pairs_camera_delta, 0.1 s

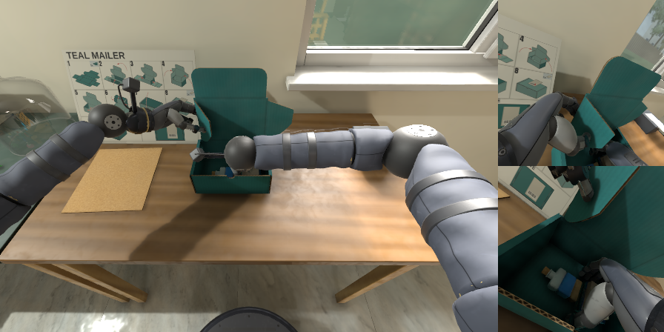R -30 20 654, -1 65 76, 2 -76 65, 76, tips 13 0 124, 21 91 126, 4 91 125, -13 92 122, -28 94 108. L -130 -119 592, 86 34 37, -2 75 -66, 30, tips 14 -25 123, 23 -71 125, 6 -70 124, -10 -40 64, -21 -39 58. Base. Head 0 49. Camera 1301, 0 -66 -75

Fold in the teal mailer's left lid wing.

R: position x=+2 y=+7 z=+7 rotation rx=+1.0 ry=+0.4 rz=-0.2 grip=-1 thumb thumb_x=+3 thumb_y=+2 thumb_z=+0 index index_x=+0 index_y=+1 index_z=+0 middle middle_x=+0 middle_y=+0 middle_z=+0 ring ring_x=+0 ring_y=+0 ring_z=+0 little little_x=+0 little_y=+0 little_z=+0 | L: position x=+13 y=-10 z=+0 rotation rx=-0.1 ry=-0.1 rz=-0.1 grip=-30 thumb thumb_x=+3 thumb_y=-22 thumb_z=-7 index index_x=-2 index_y=+13 index_z=-4 middle middle_x=+0 middle_y=+11 middle_z=-4 ring ring_x=+0 ring_y=+0 ring_z=-3 little little_x=+0 little_y=+0 little_z=-2 | base forward=+0 left=+0 turn_left=+0.0
